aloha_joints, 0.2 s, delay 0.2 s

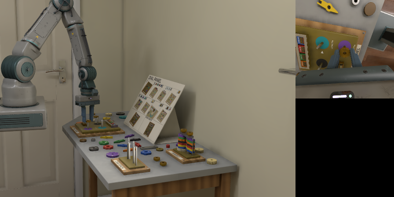R joints -41 36 -32 141 67 20 17, 368 65 74, 0 0 -100, -93 -36 1, 28. Torso joints 563. Base. Camera 123 -1797 513, 28 94 -18, 96 -28 1
[-0.716, 0.626, -0.559, 2.455, 1.161, 0.344, 0.304, 0.26, 0.563, 0.000, 0.000, 0.000]

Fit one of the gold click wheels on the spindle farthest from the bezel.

[-0.634, 0.665, -0.463, 2.447, 1.274, 0.291, 0.195, 0.00, 0.563, 0.000, 0.000, 0.000]
